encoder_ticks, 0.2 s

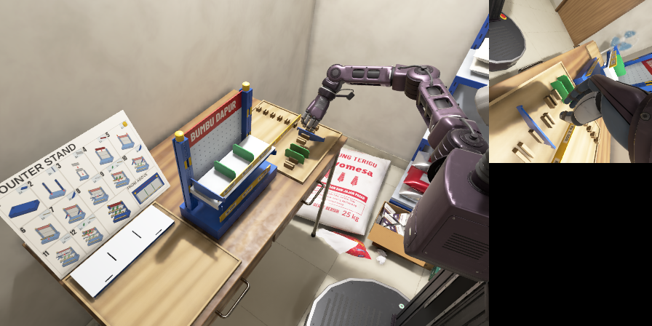R joints 95 75 -109 75 133 -67 -106, 469 -396 107, 25 -4 -97, 4 100 -3, 14, tips 13 26 105, 18 52 105, 4 52 105, -11 53 103, -23 55 92. Torso joints 572. Base. Camera 291 555 873, 30 -63 -72, -90 -44 0
3132,2896,808,2897,3565,1284,843,14,13,26,105,18,52,105,4,52,105,-11,53,103,-23,55,92,572,0,0,2048

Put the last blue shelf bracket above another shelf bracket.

3089,2890,816,2817,3595,1255,766,14,13,25,105,18,52,105,4,52,105,-11,53,103,-23,55,92,572,0,0,2048
